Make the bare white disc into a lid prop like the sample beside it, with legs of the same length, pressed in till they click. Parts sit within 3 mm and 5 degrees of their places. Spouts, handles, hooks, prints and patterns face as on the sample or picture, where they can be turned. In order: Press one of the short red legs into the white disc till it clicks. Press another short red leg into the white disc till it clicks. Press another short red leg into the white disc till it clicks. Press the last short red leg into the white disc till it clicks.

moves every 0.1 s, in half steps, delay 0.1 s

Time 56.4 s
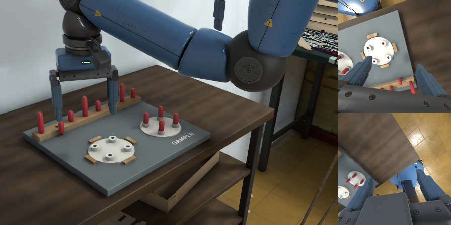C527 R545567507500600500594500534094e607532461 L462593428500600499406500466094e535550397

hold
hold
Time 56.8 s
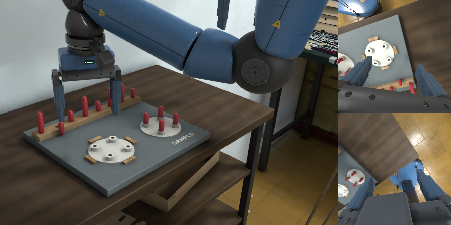C527 R547566504500600501594500534094e608532460 L464592426500600500406500466094e535550396

hold
hold
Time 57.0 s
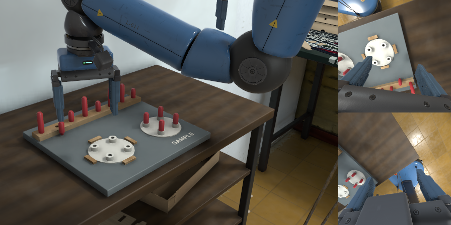C527 R546566506500600500594500534094e608532460 L463593427500600500406500466094e535550397

hold
hold
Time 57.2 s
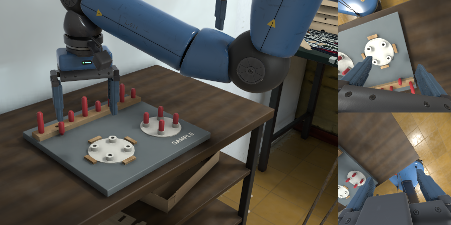C527 R546566506500600500594500534094e607532460 L463593427500600500406500466094e535550397

L497502504500512500460
L489508514500524500460
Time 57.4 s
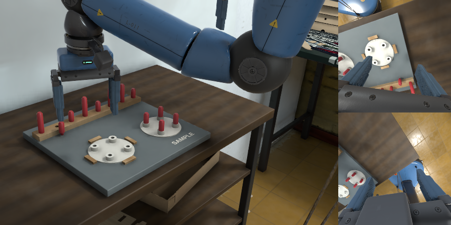C527 R546566505500600500594500534094e607532460 L463593427500600500406500467094e535550397

L480516526500542500460
L471522535500558500500
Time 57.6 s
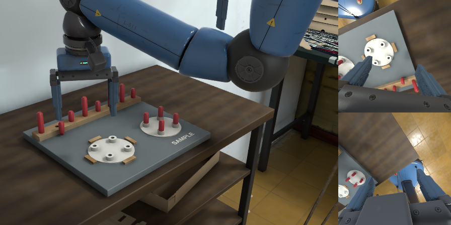C527 R546566505500600500594500534094e608532460 L461594429500600500402500478094e534550397

L463526541500568500500
L459530548500572500460
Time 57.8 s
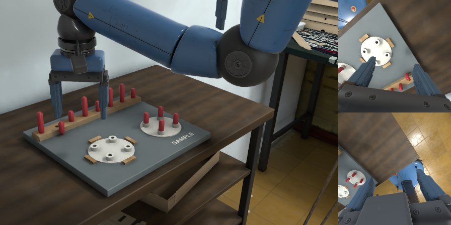C527 R546566505500600500594500534094e608532460 L458597433500600500400500503072e531549399

L458532550503572501465
L458530550503568501500
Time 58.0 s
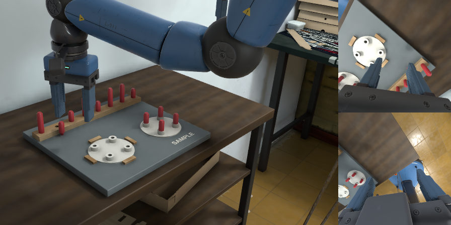C527 R546566505500600500594500534094e608532460 L454600437500600500403501524054e525547403

L463526546500556500500
L467522537500540500500
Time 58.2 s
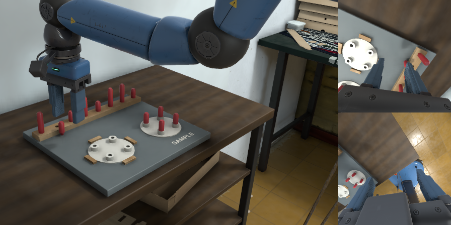C527 R546566505500600500594500534094e608532460 L448604444501600500415500553038e520544406

L477516525501520502500
L488508515501506502500
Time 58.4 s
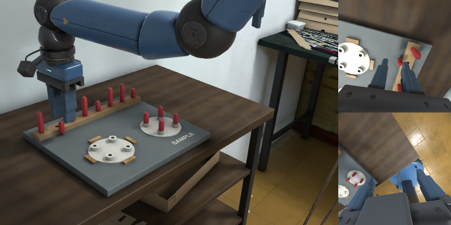C527 R546566505500600500594500534094e608532460 L445606448501600500423501563030e515542409

L496502506
hold
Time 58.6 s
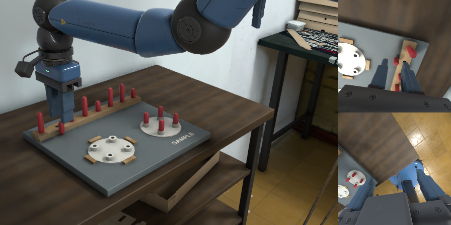C527 R546566505500600500594500534094e608532460 L444607449501600500423501564030e514540411

hold
hold
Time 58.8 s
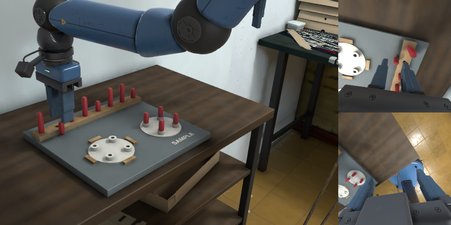C527 R546566505500600500594500534094e608532460 L444607449500600500423500564030e513540411

L496514502
L495526503
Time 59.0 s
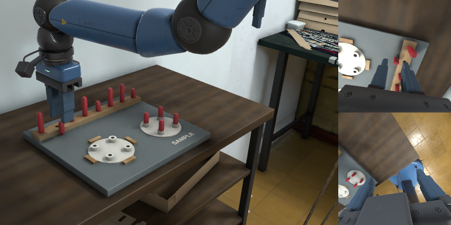C527 R546566505500600500594500534094e608532460 L444608449500600500423500564030e514540411

L496530502
L498528501
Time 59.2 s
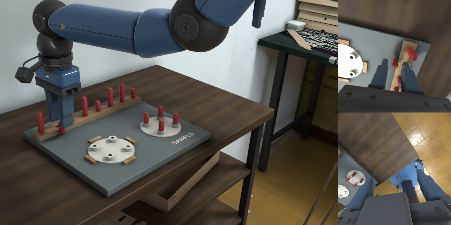C527 R546566505500600500594500534094e608532460 L443611450501600500423500564030e513540411

L500518500
hold
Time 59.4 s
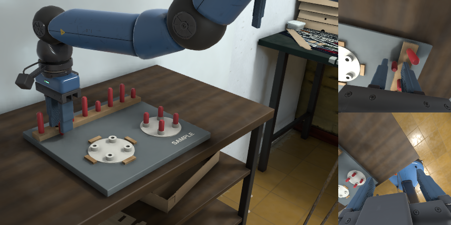C527 R546566505500600500594500534094e608532460 L443614450501600500423500564030e512539412

hold
L502498499500500500470
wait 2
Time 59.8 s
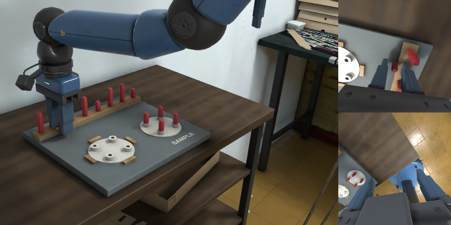C527 R546566505500600500594500534094e608532460 L443614450500600500423500564030e512539412

L500500500
hold
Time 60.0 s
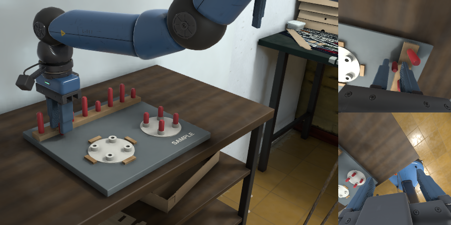C527 R546566505500600500594500534094e608532460 L443614450500600500423500564026e512539412

hold
L500496500
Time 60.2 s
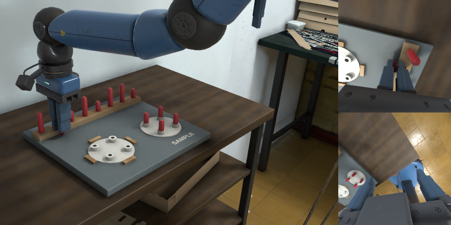C527 R546566505500600500594500534094e608532460 L443614450500600500423500564011e512539412

L500484500
L502470499
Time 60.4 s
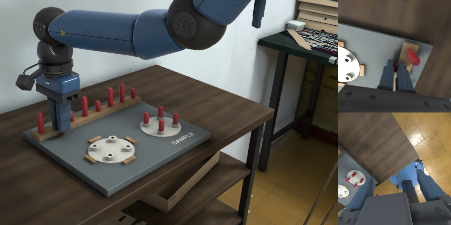C527 R546566505500600500594500534094e608532460 L443614450500600500423500564011e512539412

L504462496
L514462488
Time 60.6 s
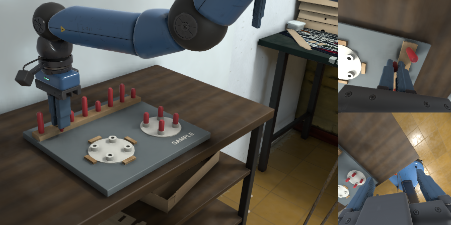C527 R546566505500600500594500534094e608532460 L443612450500600500423500564011e512540412

L537472472
L562482453
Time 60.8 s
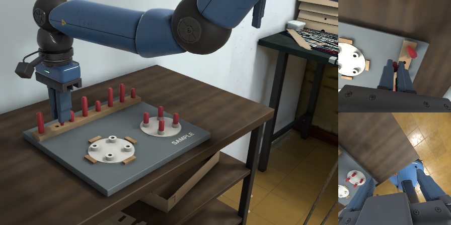C527 R546566505500600500594500534094e608532460 L444607449500600500423500564011e514541410

L578490441
L586496434
